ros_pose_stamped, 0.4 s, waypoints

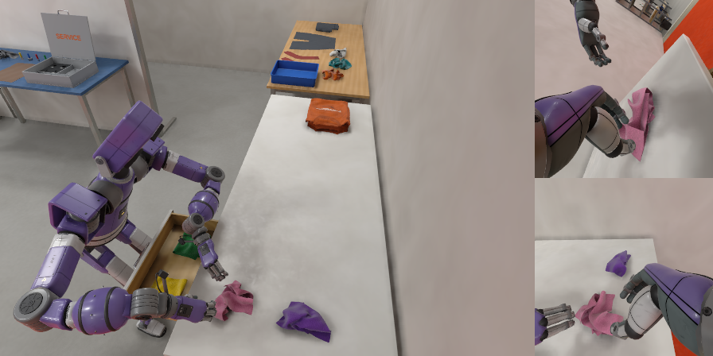R 544 -287 978, -5 59 -81, 99 -6 -10, 45, tips 15 17 124, 21 77 125, 4 77 125, -12 77 122. L 525 -118 870, 55 -5 -84, -45 83 -34, 28, tips 15 -25 124, 21 -69 125, 4 -68 125, -12 -69 122. Base. Camera 864 -721 1956, -19 73 -66, 96 27 2
right_pose: {position: {x: 0.5441, y: -0.2872, z: 0.9776}, orientation: {x: -0.702, y: -0.641, z: -0.190, w: 0.244}}
right_gripper: {position: 0.0446}
right_thumb: {thumb_x: 0.0150, thumb_y: 0.0171, thumb_z: 0.1245}
right_index: {index_x: 0.0211, index_y: 0.0766, index_z: 0.1251}
right_middle: {middle_x: 0.0042, middle_y: 0.0769, middle_z: 0.1254}
right_ring: {ring_x: -0.0124, ring_y: 0.0773, ring_z: 0.1218}
left_pose: {position: {x: 0.5245, y: -0.1179, z: 0.8701}, orientation: {x: -0.274, y: 0.918, z: -0.107, w: 0.266}}
left_gripper: {position: 0.0285}
left_thumb: {thumb_x: 0.0151, thumb_y: -0.0251, thumb_z: 0.1245}
left_index: {index_x: 0.0207, index_y: -0.0687, index_z: 0.1251}
left_middle: {middle_x: 0.0041, middle_y: -0.0684, middle_z: 0.1254}
left_ring: {ring_x: -0.0123, ring_y: -0.0690, ring_z: 0.1215}
base: {forward: 0.0000, left: 0.0000, turn_left: 0.000}

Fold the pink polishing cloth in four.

right_gripper: {position: 0.0448}
right_thumb: {thumb_x: 0.0151, thumb_y: 0.0169, thumb_z: 0.1245}
right_middle: {middle_x: 0.0042, middle_y: 0.0770, middle_z: 0.1254}
right_ring: {ring_x: -0.0123, ring_y: 0.0773, ring_z: 0.1217}
left_pose: {position: {x: 0.5421, y: -0.1427, z: 0.8621}, orientation: {x: -0.214, y: 0.934, z: 0.071, w: 0.279}}
left_thumb: {thumb_x: 0.0153, thumb_y: -0.0258, thumb_z: 0.1246}
left_index: {index_x: 0.0208, index_y: -0.0695, index_z: 0.1253}
left_middle: {middle_x: 0.0041, middle_y: -0.0690, middle_z: 0.1256}
